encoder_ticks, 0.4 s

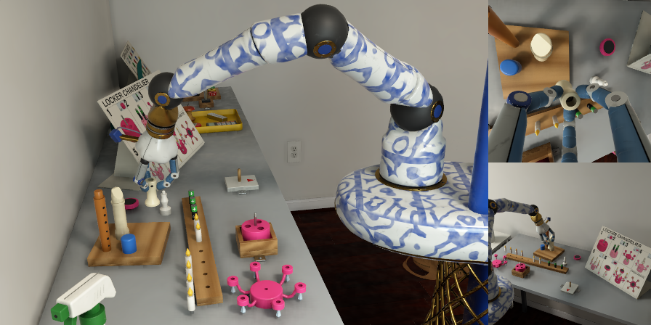R joints -47 51 -48 82 23 46 112, 651 114 144, 31 -24 -92, -35 -93 13, 22, tips 0 -19 146, 16 9 146, -17 10 146. Torso joints 519. Camera 246 1168 623, 16 -92 -37, -99 -16 -3
1508,2633,1506,2978,2311,2566,3327,22,0,-19,146,16,9,146,-17,10,146,519

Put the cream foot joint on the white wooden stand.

1619,2451,1599,3169,2293,2431,2999,8,0,-12,143,6,3,141,-6,4,141,519
